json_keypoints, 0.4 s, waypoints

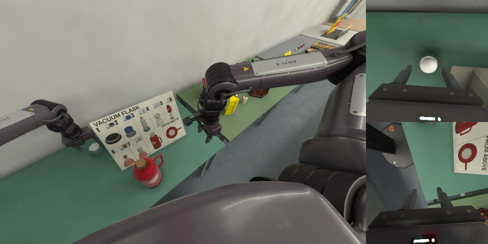R 372 -201 213, 0 0 -100, 98 17 0, 51. L 577 367 72, 0 0 -100, 26 -97 0, 79. Base. Head -18 52. Camera 128 -23 681, 58 -19 -79, -31 -95 0
{"right": {"points": [371.8, -201.1, 332.5, 336.4, -206.8, 212.6, 406.7, -194.5, 212.5]}, "left": {"points": [576.8, 366.5, 191.7, 589.5, 318.9, 71.6, 564.0, 414.5, 71.8]}, "base": [0.0, 0.0, 0.000], "head": [-0.313, 0.908]}

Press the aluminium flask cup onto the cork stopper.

{"right": {"points": [371.9, -201.1, 332.6, 336.4, -206.7, 212.7, 407.0, -194.4, 212.6]}, "left": {"points": [581.1, 364.0, 175.6, 593.8, 316.3, 55.5, 568.2, 412.0, 55.6]}, "base": [0.0, 0.1, 0.000], "head": [-0.310, 0.908]}
